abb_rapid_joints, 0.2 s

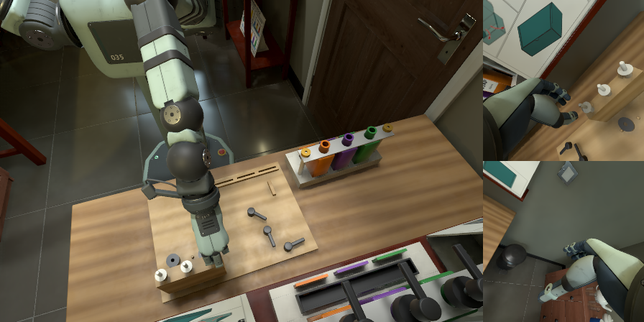R joints 170 37 40 89 78 -27 -37, 476 -331 1238, 1 1 -100, 96 -29 0, 81, tips 13 -10 103, 18 89 104, 3 90 105, -11 90 102. L joints 132 -14 -17 78 -10 -19 26, 661 209 986, -1 0 -100, -97 -25 1, 23, tips 13 -22 105, 19 -57 105, 5 -57 105, -9 -34 56. Torso joints 698. Base. Camera 813 277 1536, -54 1 -84, 7 100 -3
T_ROB_R: MoveAbsJ [169.7,36.5,40.3,88.6,77.9,-26.6,-37.2], vmax, fine, tool0;
T_ROB_R: g_MoveTo 80.6;
T_ROB_R: Set_thumb [12.6,-10.4,103.3];
T_ROB_R: Set_index [17.7,89.0,104.3];
T_ROB_R: Set_middle [3.3,89.6,105.3];
T_ROB_R: Set_ring [-10.5,89.9,102.2];
T_ROB_L: MoveAbsJ [131.5,-13.7,-16.8,78.2,-10.1,-19.2,26.3], vmax, fine, tool0;
T_ROB_L: g_MoveTo 22.9;
T_ROB_L: Set_thumb [12.7,-21.5,104.6];
T_ROB_L: Set_index [19.5,-56.8,105.1];
T_ROB_L: Set_middle [4.8,-57.2,105.2];
T_ROB_L: Set_ring [-8.5,-34.0,55.9];
Set_torso [697.9];
Set_base [0.0,0.0,0.0];

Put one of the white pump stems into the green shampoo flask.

T_ROB_R: MoveAbsJ [169.8,36.5,40.3,88.6,77.9,-26.7,-37.1], vmax, fine, tool0;
T_ROB_L: MoveAbsJ [130.2,-14.3,-16.3,76.5,-9.4,-19.2,26.8], vmax, fine, tool0;
T_ROB_L: g_MoveTo 22.4;
T_ROB_L: Set_thumb [12.9,-21.5,104.6];
T_ROB_L: Set_index [19.4,-56.4,105.2];
T_ROB_L: Set_middle [4.8,-57.4,105.3];
T_ROB_L: Set_ring [-8.5,-34.0,56.1];
